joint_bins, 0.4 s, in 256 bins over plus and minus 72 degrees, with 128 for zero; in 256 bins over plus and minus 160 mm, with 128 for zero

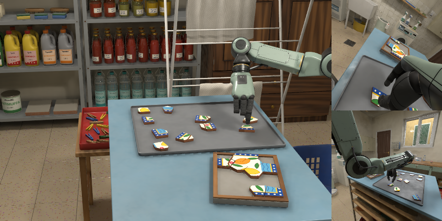R joints -7 6 95 38 -108 -88, 425 163 60, -8 -1 -100, -28 96 1, 14, tips 20 33 149, 20 80 150, 8 52 89, -14 48 80. Torso joints 798. Base. Camera 53 1732 758, 38 -84 -39, -91 -41 1

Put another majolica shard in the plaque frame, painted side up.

129 129 127 128 128 126 31 128 128 128 128 128 128 128 128 128 128 128 128 128 128 128 128
